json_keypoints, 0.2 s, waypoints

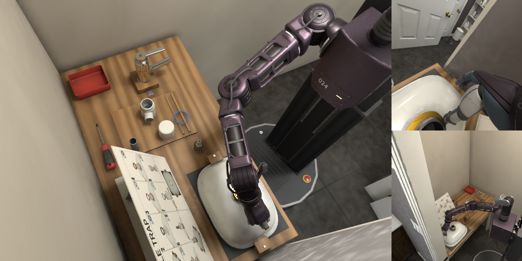R 505 115 125, -8 -11 -99, 5 99 -11, 65, tips 10 5 106, 20 82 106, 6 82 105, -8 34 55, -18 33 50. Camera 791 102 1021, -32 -31 -90, -77 63 6
{"arm": {"points": [514.5, 128.4, 244.0, 502.9, 73.1, 129.9, 507.0, 157.6, 120.3], "thumb": [9.5, 4.6, 105.5], "index": [19.6, 82.4, 105.6], "middle": [5.5, 82.0, 105.1], "ring": [-8.4, 33.8, 55.5], "little": [-18.2, 32.8, 50.0]}}

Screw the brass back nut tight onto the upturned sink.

{"arm": {"points": [530.7, 98.4, 247.6, 512.8, 50.3, 129.5, 518.0, 143.6, 127.7], "thumb": [7.0, -4.4, 103.6], "index": [19.5, 82.3, 105.6], "middle": [5.5, 81.9, 105.1], "ring": [-8.4, 33.8, 54.9], "little": [-18.0, 32.8, 50.0]}}
